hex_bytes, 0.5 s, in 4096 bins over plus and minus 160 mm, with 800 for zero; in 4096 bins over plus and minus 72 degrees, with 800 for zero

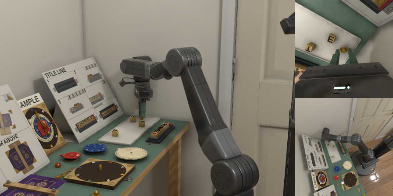R -24 554 1875, 0 100 0, -23 0 97, 28. Base. Camera 584, 0 25 97, 100 0 0

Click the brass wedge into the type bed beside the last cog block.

8067FF8098047FF800FFF800800800
